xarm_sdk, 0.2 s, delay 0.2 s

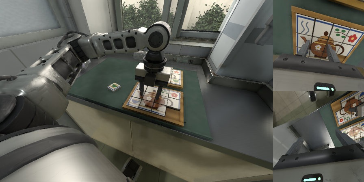R 399 -99 261, 0 0 -100, 0 100 0, 110. L 363 155 37, 0 1 -100, 24 -97 -1, 56. Base. Head 34 42. Camera 109 47 299, 61 42 -67, 56 -83 0
right.set_servo_cartesian([399.0, -99.5, 260.9, 180.0, -0.1, 180.0])
right.set_gripper_position(850)
left.set_servo_cartesian([362.8, 154.6, 36.9, -179.6, -0.2, 13.9])
left.set_gripper_position(434)
base.move(0.0, 0.0, 0.0)
head.move(34.4, 42.0)

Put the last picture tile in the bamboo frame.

left.set_servo_cartesian([360.7, 166.5, 52.9, -179.7, -0.3, 12.7])
base.move(-0.1, 0.0, 0.0)
head.move(34.3, 42.0)
